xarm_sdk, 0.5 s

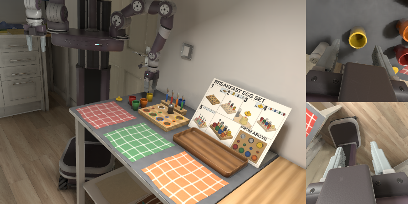R 327 -221 1116, 0 1 -100, 0 -100 -1, 55. L 167 408 882, 0 0 -100, 74 -68 0, 70. Base. Camera 1655 275 1474, -90 10 -42, 6 99 11
right.set_servo_cartesian([326.6, -221.3, 1116.4, -179.6, 0.1, 0.2])
right.set_gripper_position(499)
left.set_servo_cartesian([167.3, 408.0, 881.9, 179.9, 0.1, 47.4])
left.set_gripper_position(630)
base.move(0.0, 0.0, 0.0)

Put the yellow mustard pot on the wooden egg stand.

right.set_servo_cartesian([326.5, -221.5, 1116.4, -179.6, 0.1, 0.2])
left.set_servo_cartesian([170.0, 408.0, 867.1, 179.9, 0.1, 47.4])
left.set_gripper_position(558)
base.move(0.0, 0.1, 0.0)
